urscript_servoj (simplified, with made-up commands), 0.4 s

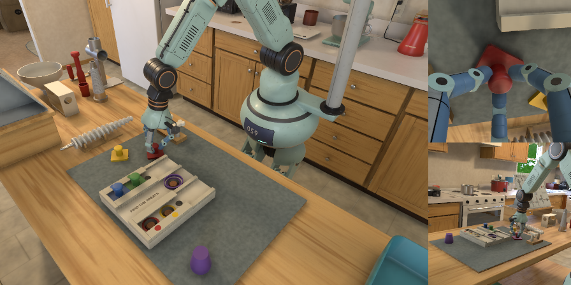R joints 13 26 108 -3 29 21, 478 -124 43, 13 -8 -99, 84 -51 16, 23, tips 0 -18 146, 17 10 147, -17 9 146. Torso joints 269. Base. Camera 894 508 626, -59 -53 -61, -68 73 3
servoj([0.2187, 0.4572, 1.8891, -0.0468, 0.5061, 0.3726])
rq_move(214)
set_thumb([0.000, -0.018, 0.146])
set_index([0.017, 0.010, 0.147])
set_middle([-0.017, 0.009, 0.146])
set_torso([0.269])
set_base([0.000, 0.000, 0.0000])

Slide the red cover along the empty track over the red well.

servoj([0.2045, 0.3963, 1.8713, -0.0158, 0.5897, 0.3180])
rq_move(241)
set_thumb([0.000, -0.016, 0.145])
set_index([0.013, 0.007, 0.145])
set_middle([-0.013, 0.008, 0.145])
set_base([0.000, 0.000, 0.0001])
